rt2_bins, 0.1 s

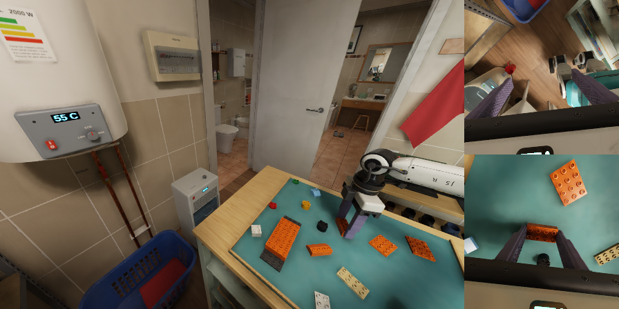R 357 -516 28, 0 0 -100, -83 55 0, 62. L 232 292 324, 0 0 -100, 0 -100 0, 128. Base. Head -20 29. Camera 156 -31 500, 83 -29 -48, -34 -94 0

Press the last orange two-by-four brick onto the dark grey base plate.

0 128 128 134 128 128 128 157 128 128 128 128 128 128 0 128 128 128 128 128
